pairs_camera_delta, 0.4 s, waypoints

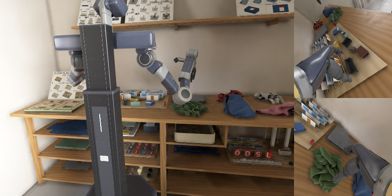R 298 -112 1343, 3 97 26, 16 -26 95, 96, tips 15 -12 123, 21 106 124, 4 106 125, -13 107 122, -28 104 102. L -330 -54 1658, 3 96 26, -95 -5 30, 90, tips 15 6 124, 23 -99 125, 6 -99 125, -10 -40 66, -21 -39 59. Base. Camera 477, -3 -96 -26

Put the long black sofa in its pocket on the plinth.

R: position x=+1 y=+1 z=+0 | L: position x=+11 y=+30 z=+10 rotation rx=+0.2 ry=-0.4 rz=-0.1 grip=-1 thumb thumb_x=+0 thumb_y=+0 thumb_z=+0 index index_x=+0 index_y=+0 index_z=+0 middle middle_x=+0 middle_y=+0 middle_z=+0 ring ring_x=+0 ring_y=+0 ring_z=+0 little little_x=+0 little_y=+0 little_z=+0 | base forward=+0 left=+0 turn_left=+0.0
